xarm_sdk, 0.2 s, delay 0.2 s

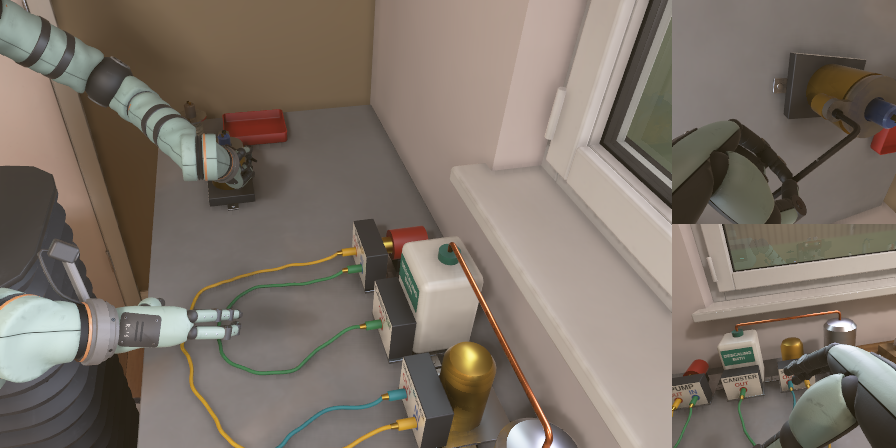R 383 -241 245, 36 70 -62, 89 -45 2, 81, tips 13 -10 103, 18 89 104, 3 90 105. L 487 248 143, 62 79 -4, 7 0 100, 0, tips 15 -31 91, 16 -43 92, 6 -38 52. Base. Camera 449 -720 751, 16 76 -63, 98 -21 1
right.set_servo_cartesian([383.3, -241.1, 244.9, 178.5, -51.9, 64.7])
right.set_gripper_position(850)
right.move_thumb(12.6, -10.3, 103.3)
right.move_index(17.8, 89.0, 104.3)
right.move_middle(3.4, 89.6, 105.3)
left.set_servo_cartesian([486.8, 247.8, 142.6, 92.5, -2.9, 141.8])
left.set_gripper_position(0)
left.move_thumb(15.3, -31.1, 90.6)
left.move_index(15.9, -43.1, 92.0)
left.move_middle(5.9, -38.4, 52.3)
base.move(0.0, 0.0, 0.0)

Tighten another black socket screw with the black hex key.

right.set_servo_cartesian([383.1, -240.6, 245.1, 178.4, -51.8, 64.7])
left.set_servo_cartesian([468.0, 237.3, 143.1, 92.4, -2.8, 125.4])
left.set_gripper_position(4)
left.move_thumb(16.3, -43.1, 83.5)
left.move_index(18.9, -31.1, 84.0)
left.move_middle(5.8, -37.9, 52.7)
base.move(0.0, 0.1, 0.0)
